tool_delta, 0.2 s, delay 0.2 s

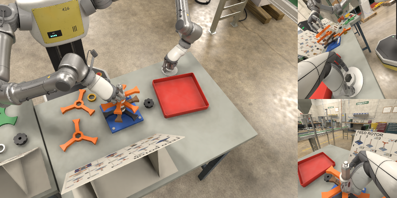R -72 821 575, 40 84 37, 67 0 -74, 23, tips 14 22 134, 16 75 136, 7 47 80, -11 43 71. L 174 976 867, 0 100 0, 73 0 68, 34, tips 13 -16 134, 17 -83 136, 7 -48 69, -11 -46 62. Base. Camera 997, 5 83 56, 100 -6 0

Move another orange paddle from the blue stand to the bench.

R500500500500500500483t501523494i503477493m500500496r500500497 L490484453501500493504t500502500i499495500m500501511r500502509 B500500500
